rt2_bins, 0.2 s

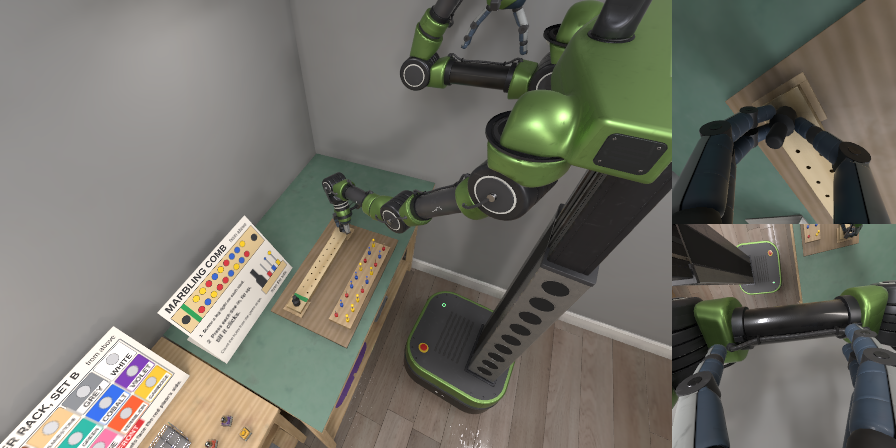R 260 -220 1526, 0 0 -100, 100 0 0, 126, tips 0 -75 146, 12 74 147, -12 74 147. L 622 67 853, 18 -12 -98, -83 51 -22, 18, tips 0 19 144, 12 -17 146, -12 -17 146. Base. Camera 77 759 1898, 42 -50 -76, -83 -55 -9

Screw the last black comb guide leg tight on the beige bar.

0 128 128 128 128 128 128 0 128 128 128 128 128 128 128 128 128 129 128 128 127 128 38 247 128 128 128 128 128 128 128 128 128 128 128 128
